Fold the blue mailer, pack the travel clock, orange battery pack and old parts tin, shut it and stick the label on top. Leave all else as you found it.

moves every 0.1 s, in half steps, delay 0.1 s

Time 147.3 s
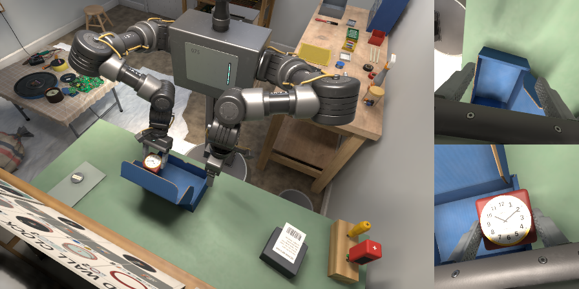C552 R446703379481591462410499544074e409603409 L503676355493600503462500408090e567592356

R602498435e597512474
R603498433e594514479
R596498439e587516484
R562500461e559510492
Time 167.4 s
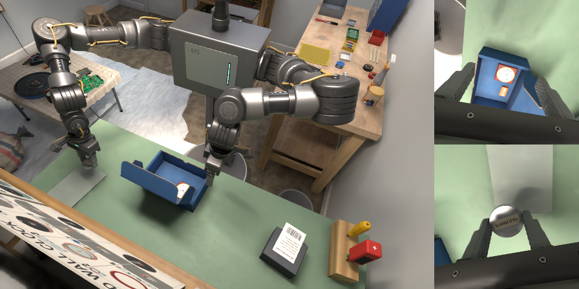C552 R384705380492598484410500544046e364612442 L502675355493600503462500408090e567592356

R634494519
R634496519
R630496517
R631496511e580486430
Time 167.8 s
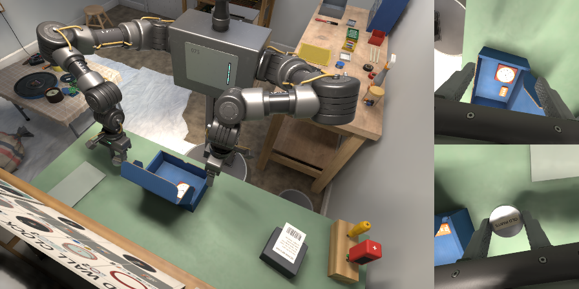C552 R412704384492598484410500544046e373610431 L503675355493600503462500408090e567591356

R630496505e589484430
R627496497
R624498491
R622500485
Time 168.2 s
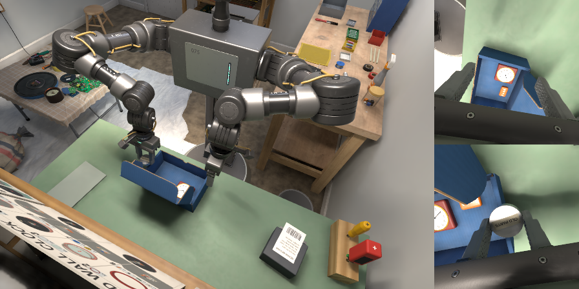C552 R438703384492598484410499544046e391607417 L503675355493600503462500408090e567592356

R612500484
R572498490
R527498497
hold
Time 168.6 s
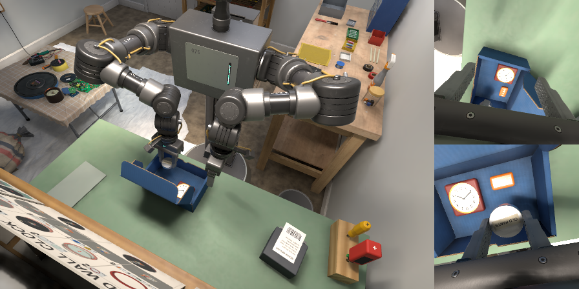C552 R457703381491598485410499544046e410608407 L503676355493600503462500408090e567592356

hold
hold
hold
R503532499
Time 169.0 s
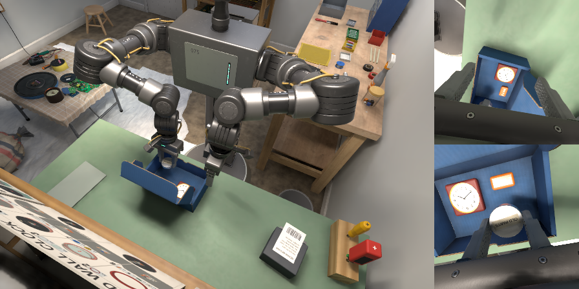C552 R457703381492598484410500544046e410608407 L502675355493600503462500408090e567592356

R500562500e507540488
R497580501
R497576501
R499570502
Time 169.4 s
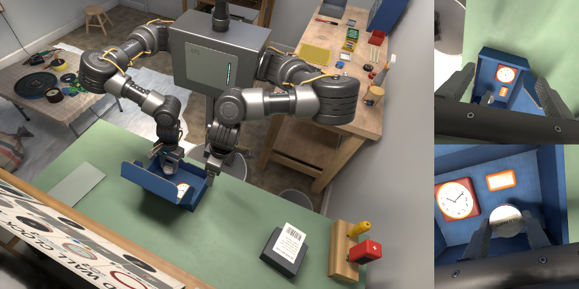C552 R457716381492598485410500544046e411615405 L503676355493600503462500408090e567592356

R499564502
R500548500
R502530501
R500512500
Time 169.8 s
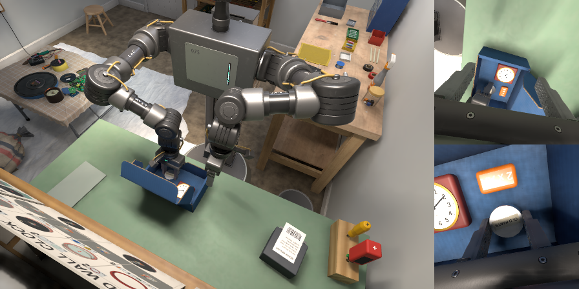C552 R457728381492598484410500544046e412626403 L503675355493600503462500408090e567592356

hold
hold
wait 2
R500500500500500500516
hold
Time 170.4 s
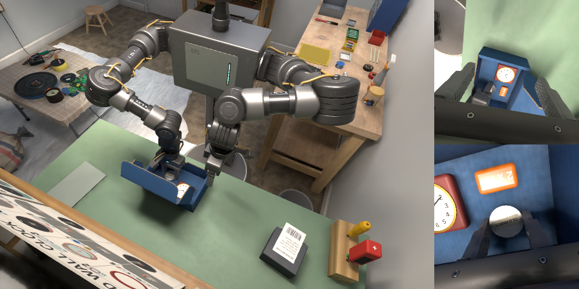C552 R457729381492598484410500544046e412628403 L503676355493600503462500408090e567592356

hold
hold
R499492502 L497498494499500502460
R500458500 L479484463497502505500
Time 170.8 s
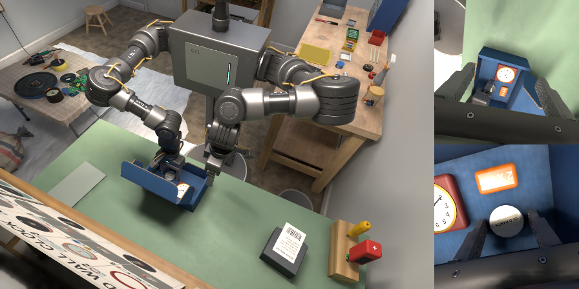C552 R457728381492598484410500544062e412628403 L503675355493600503462500408090e567592356

R500420500 L462470429494504511500
R497394501e491412516 L453464412491506511500
R488388505 L452464409491506513500
R454406518 L446464408490506515500
